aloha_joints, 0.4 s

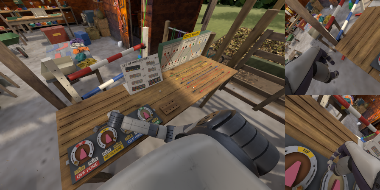R joints 15 12 -44 110 -8 -86 47, 479 -47 944, 0 -1 -100, 100 -3 0, 3, tips 15 35 125, 16 60 125, 6 45 63, -10 42 56, -22 42 51. L joints 64 81 -56 106 86 -62 4, 529 399 1198, 0 0 -100, -94 35 0, 10, tips 15 -29 125, 15 -65 125, 7 -43 74, -10 -40 66, -21 -39 59. Torso joints 864. Base. Camera 115 -43 1573, 55 -37 -75, -55 -83 0
[1.122, 1.407, -0.983, 1.842, 1.504, -1.084, 0.063, 0.11, 0.015, -0.029, 0.125, 0.015, -0.065, 0.125, 0.007, -0.043, 0.074, -0.010, -0.040, 0.066, -0.021, -0.039, 0.059, 0.255, 0.217, -0.764, 1.912, -0.139, -1.501, 0.815, 0.03, 0.015, 0.035, 0.125, 0.016, 0.060, 0.125, 0.006, 0.045, 0.063, -0.010, 0.042, 0.056, -0.022, 0.042, 0.051, 0.864, 0.000, 0.000, 0.000]

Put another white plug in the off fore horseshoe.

[1.120, 1.409, -0.984, 1.842, 1.505, -1.081, 0.062, 0.10, 0.016, -0.028, 0.125, 0.015, -0.064, 0.125, 0.007, -0.043, 0.075, -0.010, -0.040, 0.066, -0.021, -0.038, 0.059, 0.322, 0.102, -1.016, 1.840, -0.143, -1.485, 0.825, 0.00, 0.016, 0.044, 0.122, 0.017, 0.052, 0.123, 0.006, 0.045, 0.063, -0.011, 0.042, 0.056, -0.021, 0.042, 0.052, 0.864, 0.000, 0.000, 0.000]
